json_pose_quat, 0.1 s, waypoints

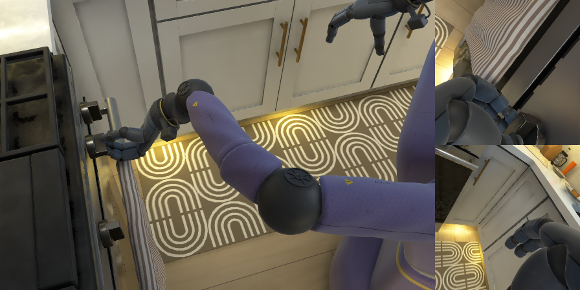R 462 -27 924, 0 0 -100, 100 0 0, 83, tips 17 -11 104, 26 92 107, 7 92 107. L 816 373 828, 84 55 4, -1 -5 100, 8, tips 17 -29 105, 26 -53 106, 7 -53 106. Camera 397 704 1500, 27 -52 -81, -88 -47 0
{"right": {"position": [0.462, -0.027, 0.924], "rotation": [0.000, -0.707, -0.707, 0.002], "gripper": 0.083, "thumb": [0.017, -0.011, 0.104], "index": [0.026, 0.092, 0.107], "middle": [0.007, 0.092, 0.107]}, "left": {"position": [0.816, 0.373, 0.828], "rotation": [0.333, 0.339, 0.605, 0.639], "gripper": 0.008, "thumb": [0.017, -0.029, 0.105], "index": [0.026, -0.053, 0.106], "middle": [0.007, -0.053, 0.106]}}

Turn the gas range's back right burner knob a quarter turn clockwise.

{"right": {"position": [0.461, -0.027, 0.925], "rotation": [0.000, -0.707, -0.707, 0.001]}, "left": {"position": [0.812, 0.372, 0.829], "rotation": [0.330, 0.336, 0.605, 0.642], "gripper": 0.000, "thumb": [0.017, -0.031, 0.104], "index": [0.026, -0.051, 0.105], "middle": [0.007, -0.052, 0.105]}}
